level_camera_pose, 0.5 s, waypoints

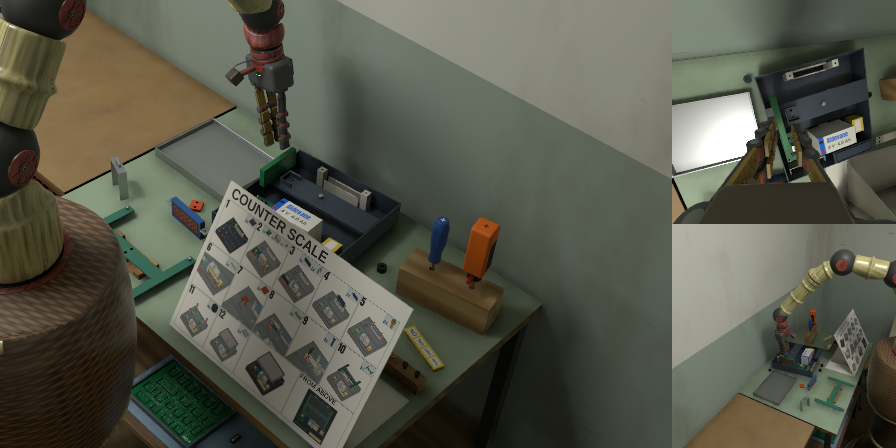R -25 1209 1635, 16 98 -11, 62 -19 -76, 24. Base. Camera 1367, 5 66 75, 100 -8 0
R494802659516598489562481424024 B500500500

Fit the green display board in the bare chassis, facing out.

R494805658501600500580500440024
